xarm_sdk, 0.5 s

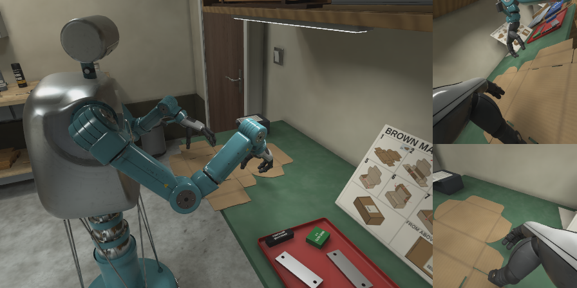R 551 -174 928, -27 44 -86, 95 -3 -32, 58, tips 15 10 124, 21 84 125, 4 83 125. L 433 93 921, 13 -12 -98, -84 51 -18, 96, tips 15 12 123, 21 -106 124, 5 -106 126. Base. Camera 143 -991 1496, 28 84 -46, 94 -34 -5
right.set_servo_cartesian([551.0, -173.5, 928.3, -159.8, -24.2, 79.8])
right.set_gripper_position(517)
right.move_thumb(15.2, 9.8, 124.4)
right.move_index(21.0, 83.5, 125.3)
right.move_middle(4.0, 82.9, 125.2)
left.set_servo_cartesian([432.8, 92.5, 920.7, -169.8, -1.9, -121.8])
left.set_gripper_position(850)
left.move_thumb(15.1, 11.9, 123.1)
left.move_index(20.9, -105.7, 123.8)
left.move_middle(4.6, -105.7, 125.7)
base.move(0.0, 0.0, 0.0)

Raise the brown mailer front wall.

right.set_servo_cartesian([565.6, -183.9, 934.3, -129.1, -42.3, 37.2])
right.set_gripper_position(424)
right.move_thumb(15.3, 13.2, 124.4)
right.move_index(21.0, 79.5, 125.3)
right.move_middle(4.2, 79.8, 125.2)
left.set_servo_cartesian([368.6, 42.2, 895.4, -156.2, -0.4, -135.5])
left.move_thumb(15.2, 11.9, 123.2)
left.move_index(21.0, -105.7, 123.8)
left.move_middle(4.6, -105.8, 125.7)
base.move(0.0, 0.1, 0.0)
